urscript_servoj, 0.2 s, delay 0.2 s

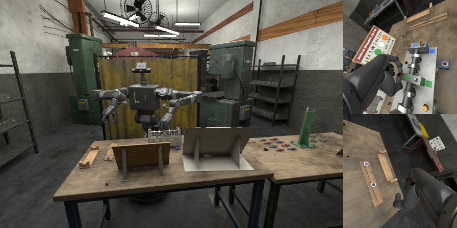R joints 96 14 -89 90 57 -103 94, 531 -45 203, -5 -10 -99, 90 -43 0, 18, tips 17 24 107, 17 70 108, 6 43 74, -10 40 66, -22 39 60. L joints 47 88 -49 118 82 -49 7, 412 359 142, 0 -1 -100, -91 42 0, 0, tips 11 -35 107, 25 -55 108, 6 -45 69, -10 -42 62, -21 -40 56. Torso joints 288. Base. Camera 1533 757 590, -92 -28 -26, -29 96 -1
servoj([1.6696, 0.2500, -1.5452, 1.5647, 0.9962, -1.8007, 1.6380]) # right
rq_move(208) # right
set_thumb([0.017, 0.024, 0.107]) # right
set_index([0.017, 0.070, 0.108]) # right
set_middle([0.006, 0.043, 0.074]) # right
set_ring([-0.010, 0.040, 0.066]) # right
set_little([-0.022, 0.039, 0.060]) # right
servoj([0.8149, 1.5322, -0.8550, 2.0645, 1.4392, -0.8633, 0.1211]) # left
rq_move(255) # left
set_thumb([0.011, -0.035, 0.107]) # left
set_index([0.025, -0.055, 0.108]) # left
set_middle([0.006, -0.045, 0.069]) # left
set_ring([-0.010, -0.042, 0.062]) # left
set_little([-0.021, -0.040, 0.056]) # left
set_torso([0.288])
set_base([0.000, 0.000, 0.0000])

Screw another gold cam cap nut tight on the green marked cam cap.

servoj([1.6697, 0.2509, -1.5451, 1.5655, 0.9963, -1.8006, 1.6380]) # right
set_middle([0.007, 0.044, 0.073]) # right
set_ring([-0.010, 0.040, 0.065]) # right
set_little([-0.021, 0.038, 0.059]) # right
servoj([0.8154, 1.5295, -0.8547, 2.0628, 1.4379, -0.8663, 0.1210]) # left
rq_move(247) # left
set_thumb([0.007, -0.034, 0.107]) # left
set_index([0.028, -0.059, 0.108]) # left
set_little([-0.021, -0.040, 0.055]) # left
set_base([0.000, 0.000, -0.0002])
